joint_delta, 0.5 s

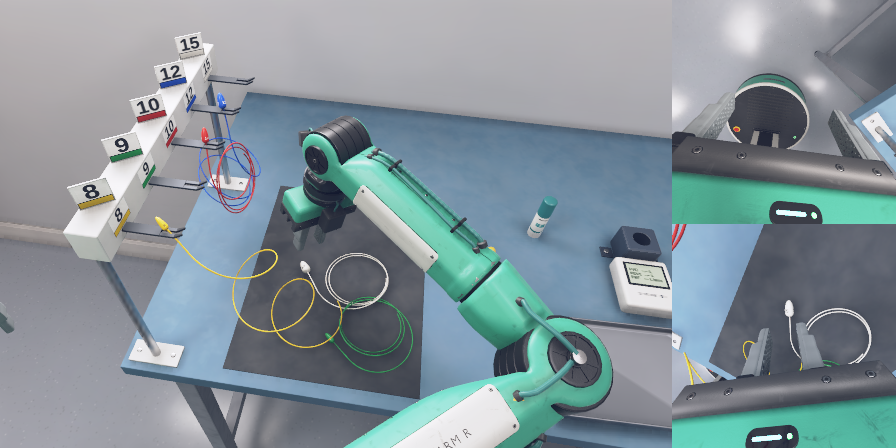R joints 74 91 -59 108 101 -94 15, 458 -532 99, 12 16 -98, 7 -99 -15, 29. L joints 101 16 -85 101 102 -96 86, 501 -25 120, 0 0 -100, 0 -100 0, 110. Torso joints 472. Camera 0 -321 733, 56 -32 -76, -47 -88 2

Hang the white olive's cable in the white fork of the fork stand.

R465448478492395456611500 L500500500501500500501500
